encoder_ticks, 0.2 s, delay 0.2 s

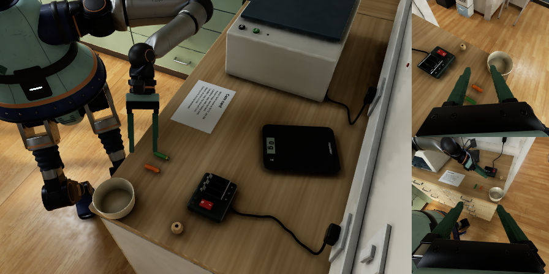R joints 88 38 -37 132 -80 86 37, 308 -29 1150, 28 70 -65, 89 -45 -10, 80. L joints 75 82 -70 134 -114 57 50, 455 254 968, 67 -25 -70, -20 -97 15, 46. Torso joints 284. Camera 989 259 1654, -59 18 -79, 32 95 -2
3044,2478,1629,3547,1142,3024,2470,80,2896,2980,1255,3569,749,2694,2620,46,284

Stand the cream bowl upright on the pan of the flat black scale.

3043,2478,1629,3547,1142,3024,2470,80,2862,2847,1185,3527,592,2698,2708,46,284
